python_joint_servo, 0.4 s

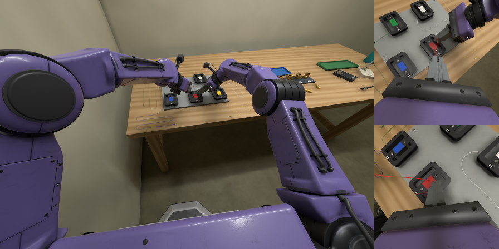R joints 111 5 5 43 53 -66 118, 731 -164 56, 29 54 -79, 87 -50 -2, 0. L joints 139 -12 25 78 23 -23 153, 642 -78 149, 50 -47 -72, -68 -74 1, 3. Torso joints 628. Camera 123 -9 537, 61 -8 -79, -12 -99 0
right.servo_j([1.932, 0.090, 0.079, 0.748, 0.918, -1.147, 2.052])
right.gripper.move(0.000)
left.servo_j([2.430, -0.215, 0.435, 1.359, 0.407, -0.399, 2.672])
left.gripper.move(0.003)
torso.move(0.628)

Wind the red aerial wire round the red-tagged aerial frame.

right.servo_j([1.923, 0.090, 0.077, 0.730, 0.917, -1.144, 2.051])
left.servo_j([2.416, -0.221, 0.430, 1.339, 0.408, -0.406, 2.675])
left.gripper.move(0.000)
